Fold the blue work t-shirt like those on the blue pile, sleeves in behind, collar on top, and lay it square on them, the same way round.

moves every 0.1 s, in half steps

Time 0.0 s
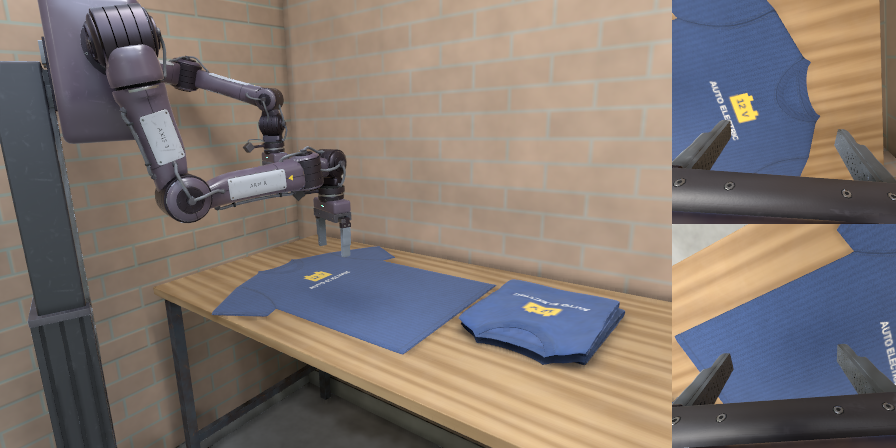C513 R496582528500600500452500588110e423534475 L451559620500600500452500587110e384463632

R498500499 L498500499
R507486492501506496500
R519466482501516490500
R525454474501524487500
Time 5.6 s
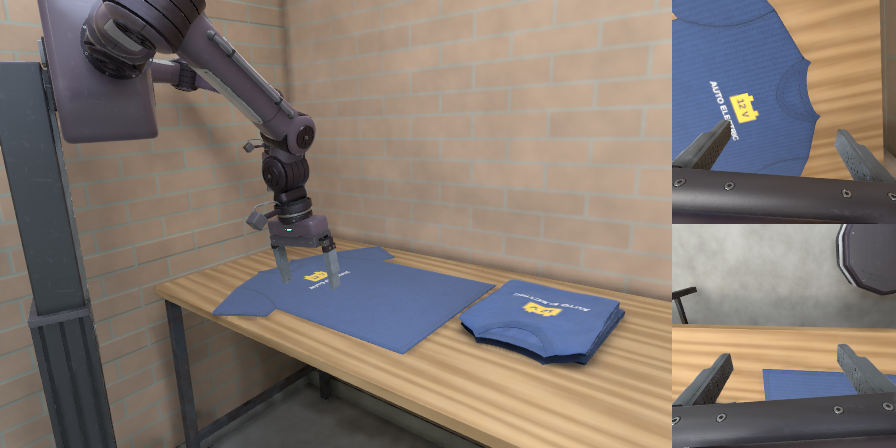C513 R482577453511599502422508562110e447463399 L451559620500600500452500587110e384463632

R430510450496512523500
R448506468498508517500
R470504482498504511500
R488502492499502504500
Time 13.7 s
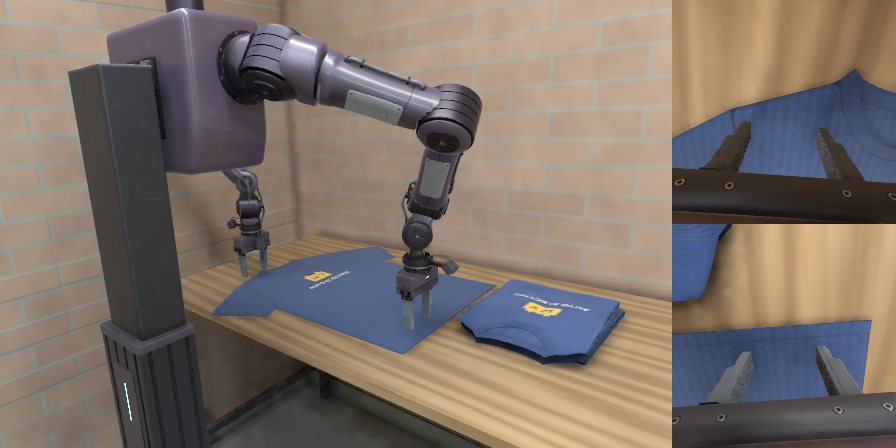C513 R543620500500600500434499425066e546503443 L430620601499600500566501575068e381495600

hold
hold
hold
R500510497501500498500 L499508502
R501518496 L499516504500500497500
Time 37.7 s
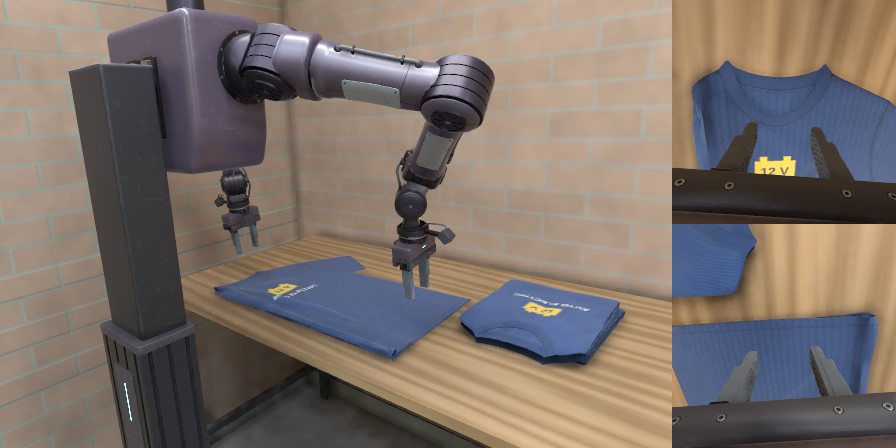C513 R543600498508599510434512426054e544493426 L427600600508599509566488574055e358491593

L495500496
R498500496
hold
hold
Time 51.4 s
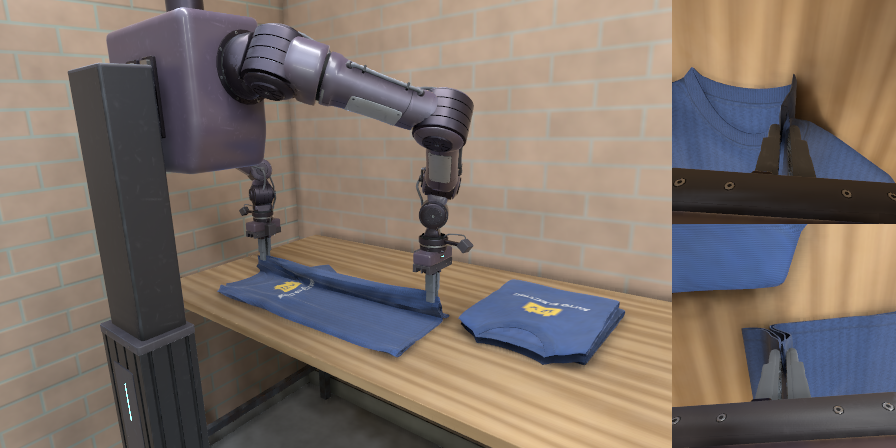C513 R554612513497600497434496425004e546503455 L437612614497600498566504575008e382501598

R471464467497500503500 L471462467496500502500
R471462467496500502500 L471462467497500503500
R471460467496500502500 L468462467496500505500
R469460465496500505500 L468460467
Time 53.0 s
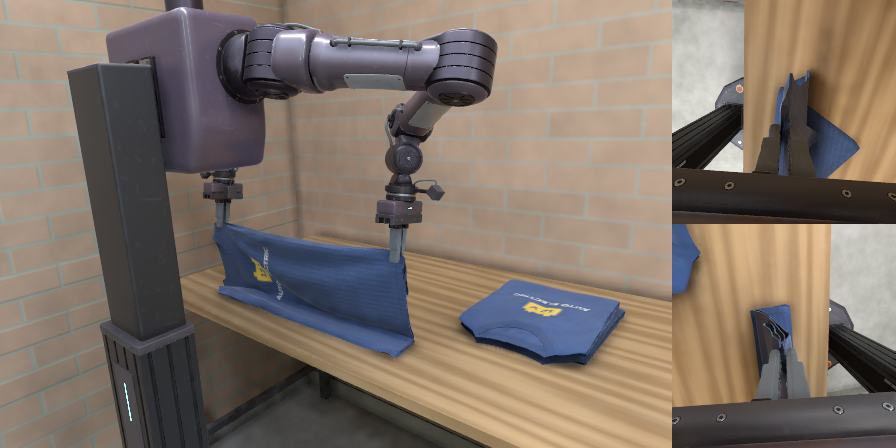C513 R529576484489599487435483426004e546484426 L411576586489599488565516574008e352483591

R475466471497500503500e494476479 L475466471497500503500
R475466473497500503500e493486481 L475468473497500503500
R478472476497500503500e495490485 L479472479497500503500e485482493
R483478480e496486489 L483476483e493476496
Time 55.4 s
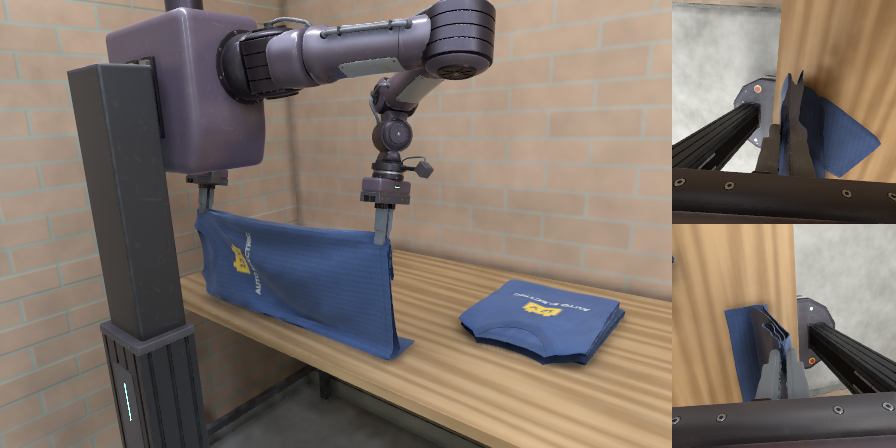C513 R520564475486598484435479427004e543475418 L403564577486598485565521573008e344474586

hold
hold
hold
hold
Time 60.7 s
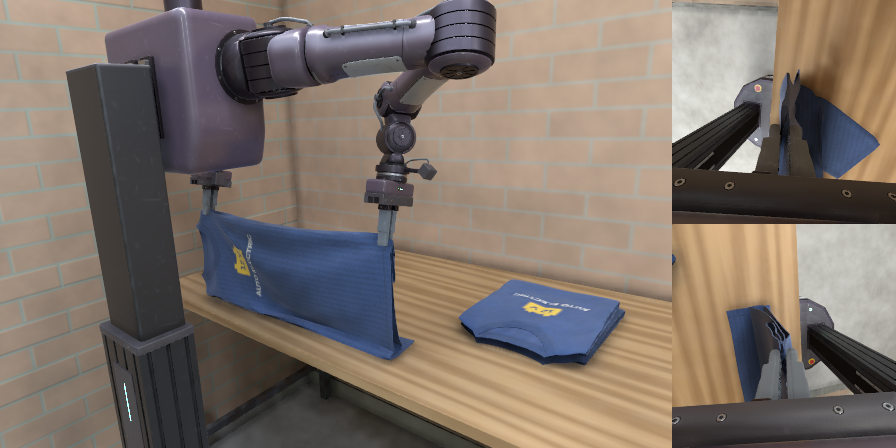C513 R523566478485597482436476427004e545475422 L406566580485597482565523573008e348472588

R523522525496500505500e517496538 L523520525496500505500
R520522523496500505500e516494546 L523522522496500505500e549490529
R521524521495500503500 L521526521495500503500e544496525
R520528523495500503500 L521530521495500503500e553494525
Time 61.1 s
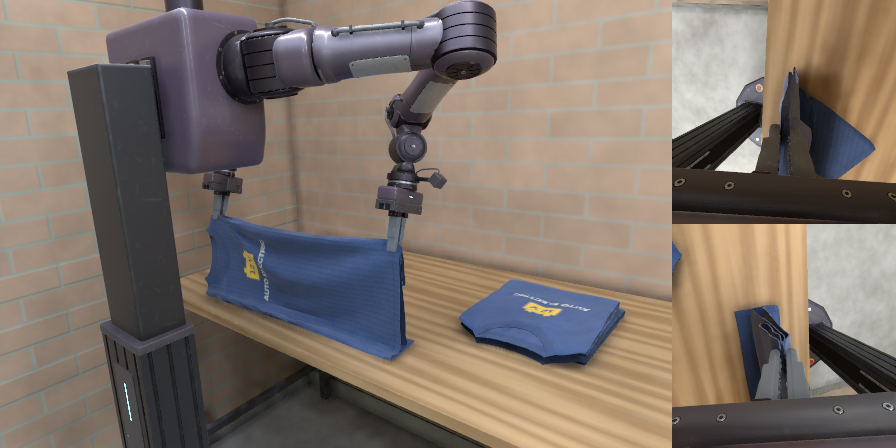C513 R528571484482596478436472428004e548474432 L411572585482596479564528572008e359469595

R520534523495500506500 L520532523496500505500
R521538521495500506500 L517538523495500506500
R520540520493500505500 L519540521493500505500e550520519
R519544521493500505500 L519542521495500503500e548528515
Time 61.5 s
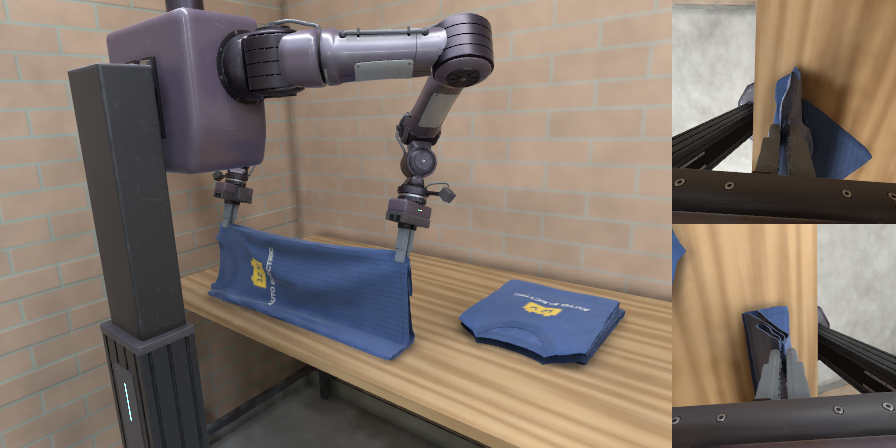C513 R533580489477594474438465430004e551477443 L416580590478594474562534570008e371471600

R519546521496500505500 L517546520496500505500
R519546521496500505500 L520546523496500505500e552530513
R521546521495500503500 L523544522496500505500
R521546521496500502500 L520546523496500505500
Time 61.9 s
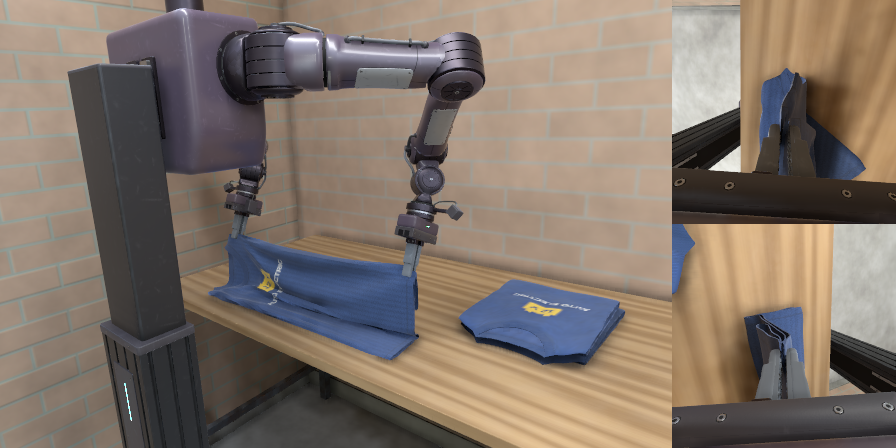C513 R537590494474592470439460431004e551482455 L421590596474592471561539569008e383477603

R522546524497500503500 L520546523497500503500
R520546523497500503500 L519546521497500503500
R520546523496500502500 L520546523
R522544524 L520546525499500502500e543544493
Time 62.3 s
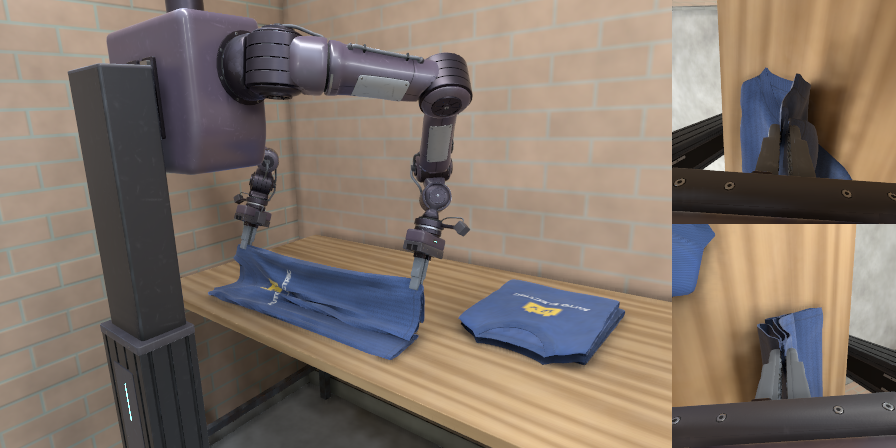C513 R542601500472590468440457432004e549488466 L425601601472591469560542568008e395484603

R523542525 L522544527e543546490
R525542527 L523542525501500498500e543540490
R525542527501500498500 L525540527
R525540527504500498500 L525540529503500497500
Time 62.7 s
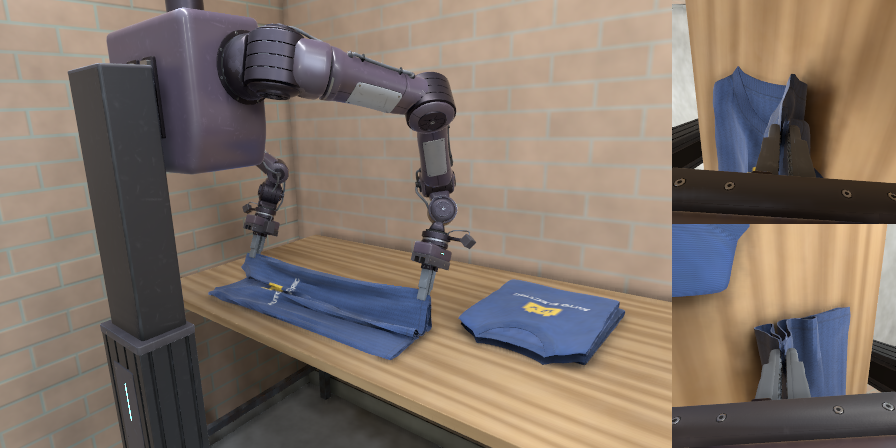C513 R548610506472591468440458432004e545495477 L431610607473591469560542568008e404493601

R525538529505500497500 L528538529505500497500
R526536528504500495500 L526534528507500495500e534540482
R525532527504500495500 L523532528
R525528527505500494500 L523530528504500495500
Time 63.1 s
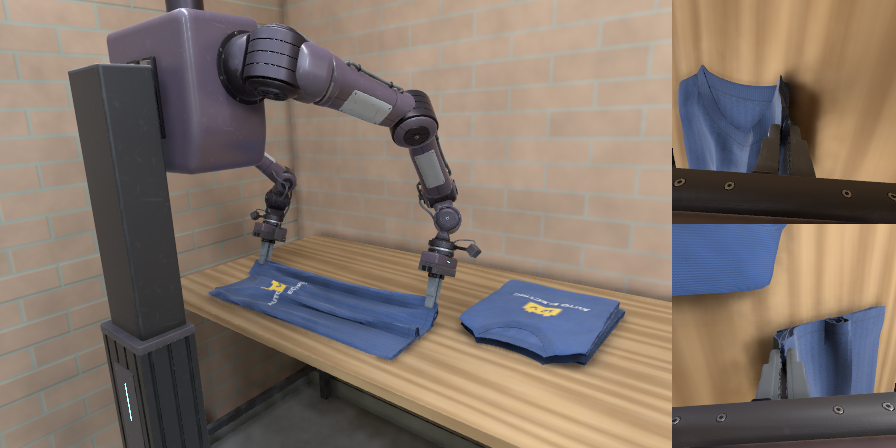C513 R554617513475592472439462431004e538503486 L437618614475593471561538569008e413501596

R526526528505500494500 L526526528507500495500
R525524527505500494500 L523522528507500495500
R523520525505500494500e454534534 L523520528507500495500
R523518525508500494500e459532526 L523518525508500494500
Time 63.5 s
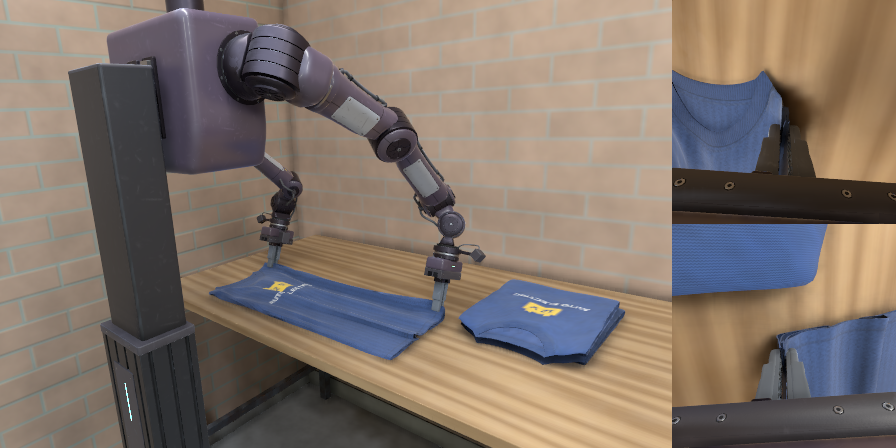C513 R559623519478594475437467429004e528510495 L442623621479595476563532571008e422508590

R522514524507500495500 L521516521507500495500
R512508513504500495500 L511508512505500497500
hold
L497498500
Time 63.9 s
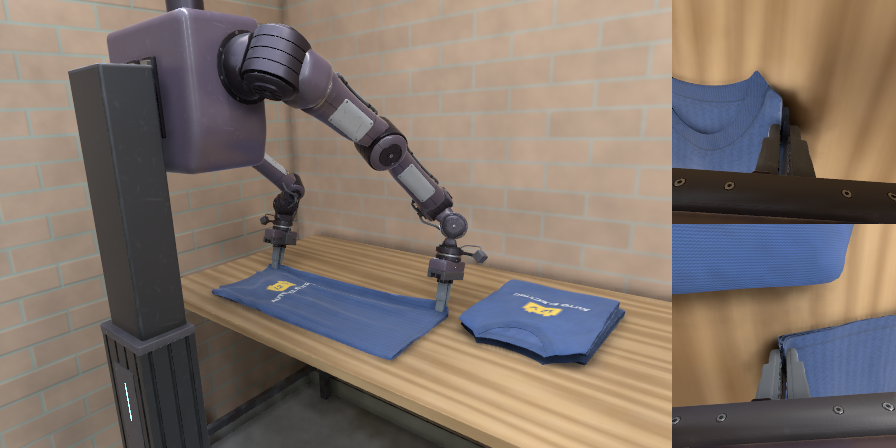C513 R562624522481596478436471429004e523515497 L445624623481596478563529572008e426512586

hold
hold
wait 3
R497498497500500500514 L498498499500500500511
R498498499503498500527 L498498499500500500524
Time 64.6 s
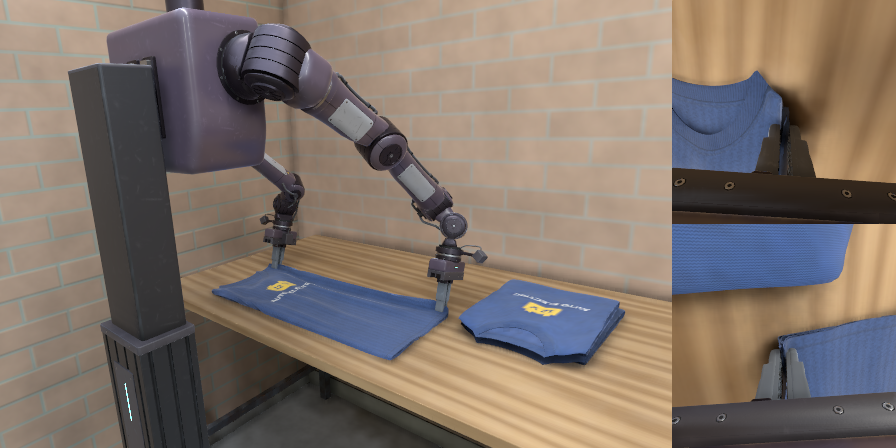C513 R562624522481596478436470429004e523515497 L445624623481596478563529572008e426512585

L500498497501500498500
R500496497501500498526 L500496497501500498528
R498494499501500498500 L500496500501500498500
R500496500503500497500 L500496500503500497500
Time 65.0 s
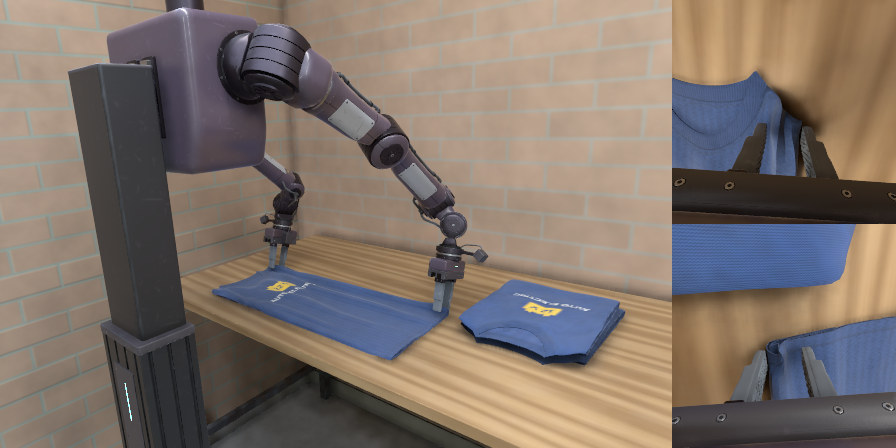C513 R562624522481596479437472428036e525514496 L445624624481596479564528572036e425511586

R500498500 L500496500
R502496501501500498500 L502494501501500498500
R503492505503500497500 L504492501503500497500
R506486508505500497500 L506488505505500497500
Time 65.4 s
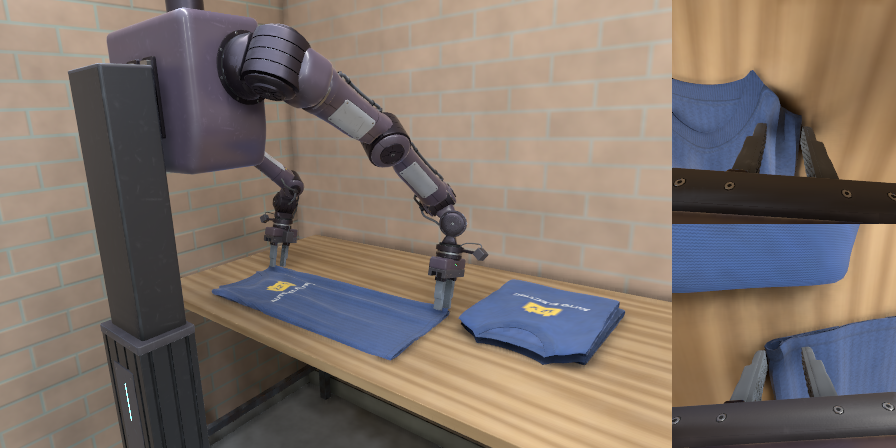C513 R563623523483597481436474427036e526513496 L446623624483597481564525572036e422509589

R508482507505500497500 L506484508505500497500
R508482507504500495500 L508480507504500495500
R503482503504502495500 L505478507504500495500
R502476504507500495500 L505476507505500494500
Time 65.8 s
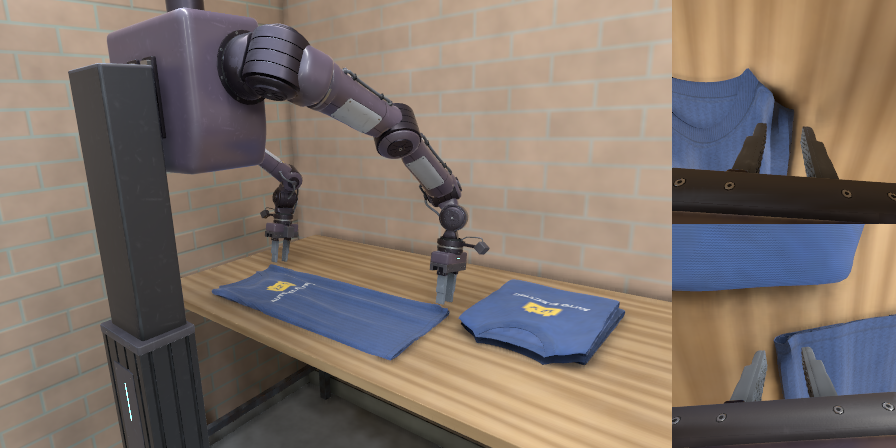C513 R565619525486598484435479427036e532508492 L448619627486598484565521573036e418504593

R503472503507500495500 L503474503507500495500
R500470500505500494503 L503470500507500495504
R490468496507504492500 L504468495507504492500
R480464496507510492509 L506466490507510492510
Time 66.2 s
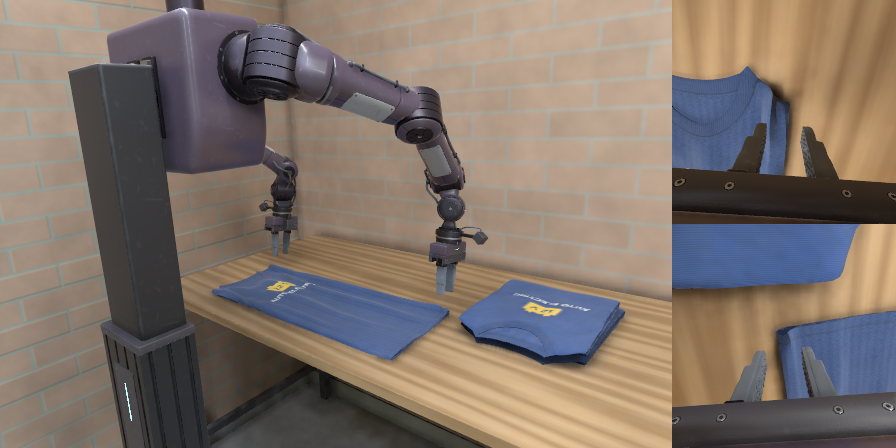C513 R565613526491599489434486426039e542500481 L449613627490599489566514573036e409498598

R468462494507514492500 L511464481507514492500
R458464490507518492506 L517464475505518491506
R454470489507522492500 L518468473505522491500
R450478488507522495505 L519476472505524494505
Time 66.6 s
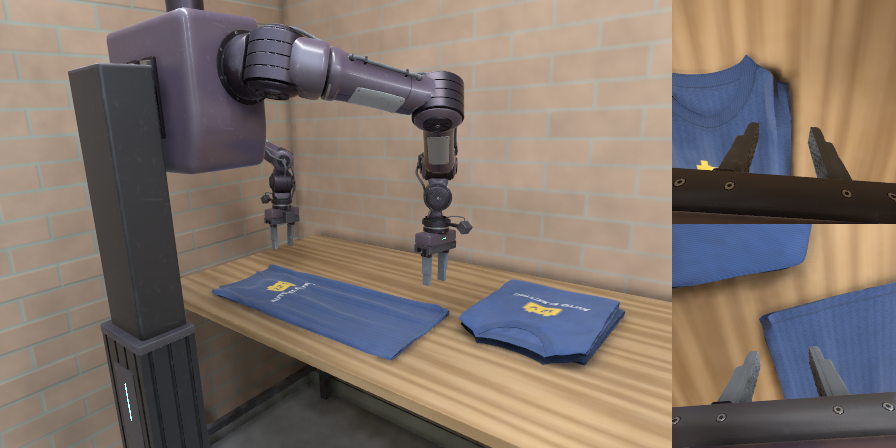C513 R557605524496600495423494436051e548495467 L452605622496600495577507564052e401491601

R446484485505522497500 L521484470504524495500
R445486484503524497505 L522486471504524495505
R441488483503526497500 L522488469503526497500
R436492482501528498505 L522490469501526496504
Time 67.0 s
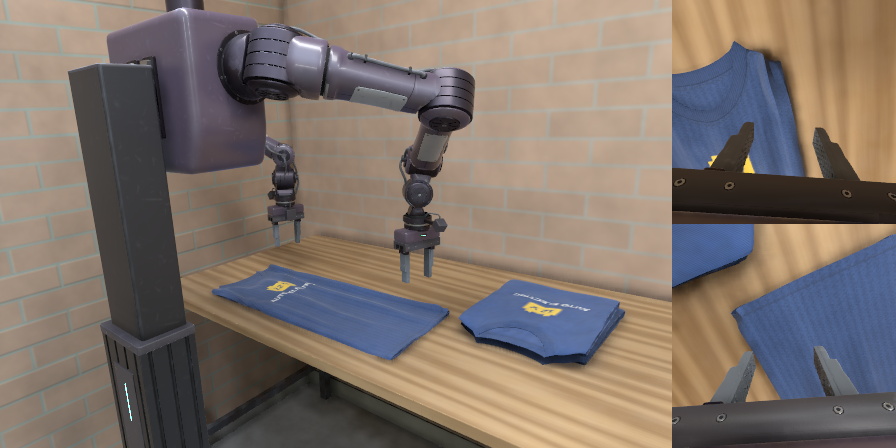C513 R545601521499600499413498451061e549495458 L457602616498600498588502548062e401489602

R435494481501528498500 L525492468501526496500e516488500
R438494480501526498504 L526494470501528498504
R440498480501526498500 L523496470500526500500
R446500483500524500500 L521498473500524500500
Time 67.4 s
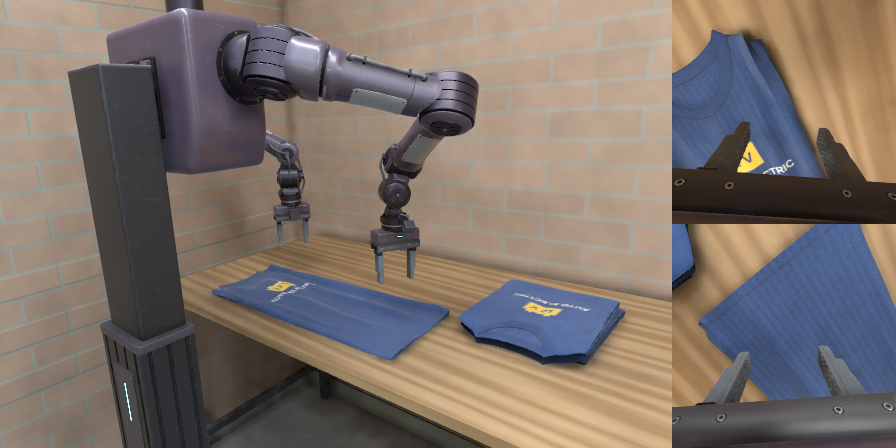C513 R532600517500600500405500470070e549497454 L463600610499600499596501530070e404487602

R465500488500514500500 L512500484501514498500
hold
L498500499500500500500
hold
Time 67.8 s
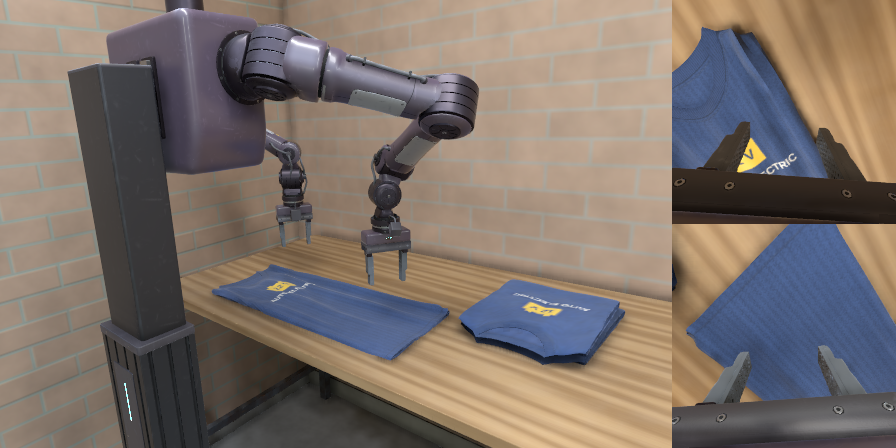C513 R527600516500600500403500476070e548498453 L465600608500600500597500523070e406486601

hold
hold
R483500501500486500500 L504500493500504500500
R469500505500472500500 L510500485500510500500
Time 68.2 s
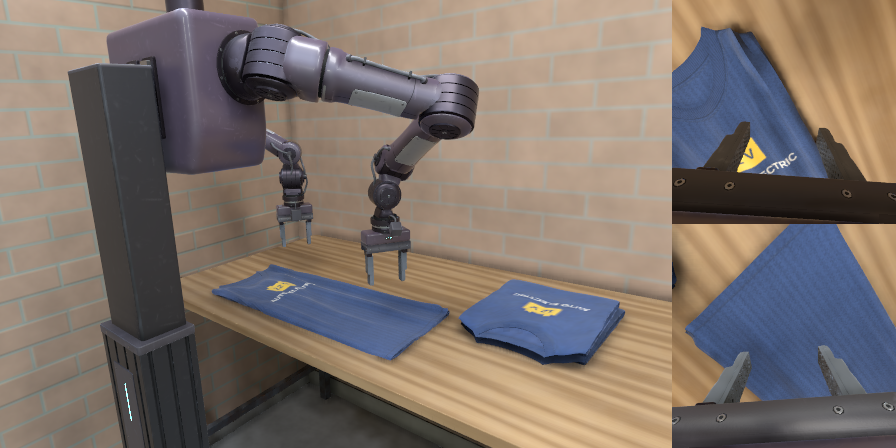C513 R526600516500600500404500472070e548498454 L465600607500600500598500522070e406486601

R465500507500466500500 L516500482500512500500
R466500505500466500500 L516500482500512500500
R466500505500466500500 L517500480500514500500
R465500504500468500503 L518500479500514500503
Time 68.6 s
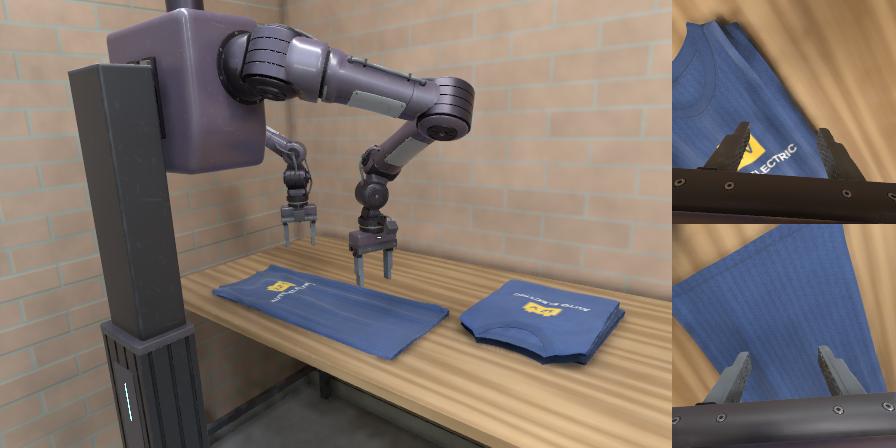C513 R519600518500600500414500448070e548499458 L469600603499600500599501512070e410487601

R465500504500468500500 L518500479500514500500
R466500505500466500500 L520500477501516498500
R466500505500466500500 L521500476501516498500
R466500505500468500500 L522500477500516500500
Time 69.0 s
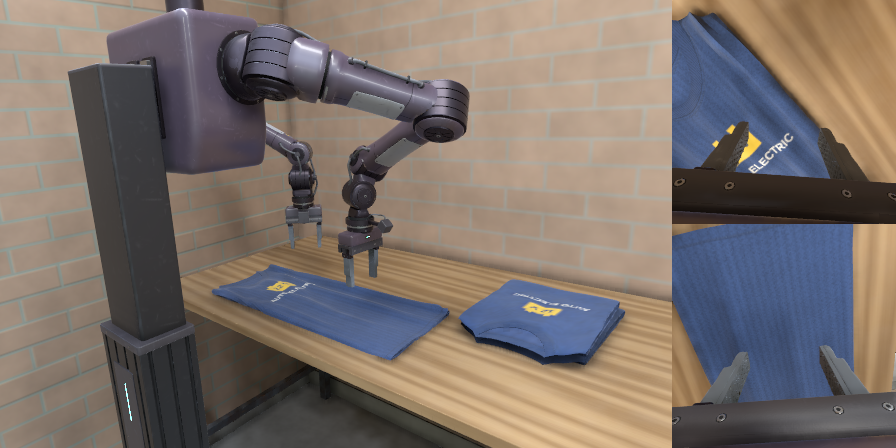C513 R511600519500600500430500428073e547500462 L474600599500600500600500501073e414487599

R464500505500468500500 L522500477500518500500
R465500504500468500500 L521500476500518500500
R466500505500466500500e495498527 L522500474500518500500
R466500505500466500500e494496532 L522500474500518500500
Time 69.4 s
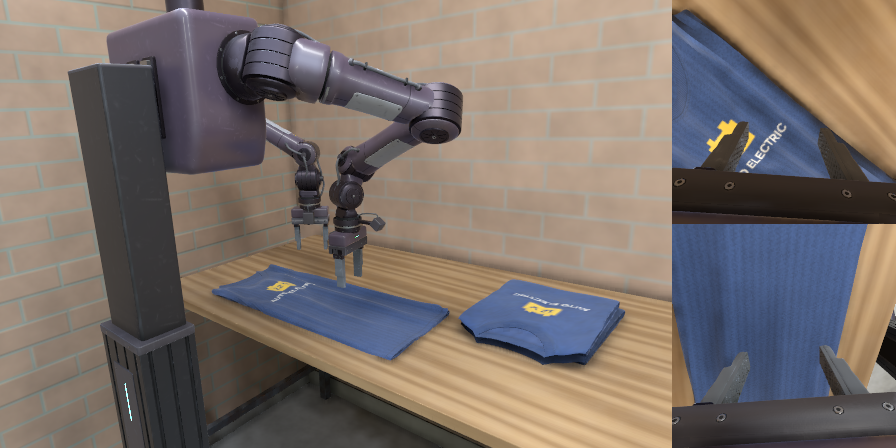C513 R504600520500600499451500413073e546500468 L479600594500600500599500487073e420487597

R465500507502468501500 L522502474500516500503
R465500507502468501503 L524502473500518500500
R466500505500468500500 L524500473500518500500
R465500504500466500500 L522500474500518500500e525494487
